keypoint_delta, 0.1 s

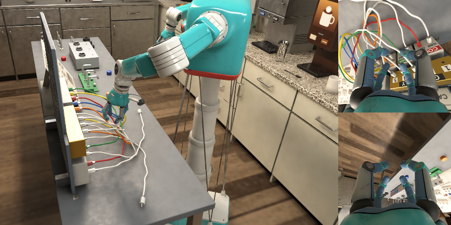R 14 637 1752, -19 97 14, -97 -17 -15, 38, tips 0 -25 123, 26 0 123, 0 26 123, -26 0 123. L -176 666 1028, -24 97 3, 57 17 -80, 37, tips 0 25 123, 25 0 123, 0 -25 123, -25 0 123. Base. Camera 881, 3 52 85, 100 -6 0

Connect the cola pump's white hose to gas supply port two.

R500500500496500499505501500t500500500i500500500m500500500r500500500 L509503546496501501506500517t500500500i500500500m500499500r499500500 B500500500
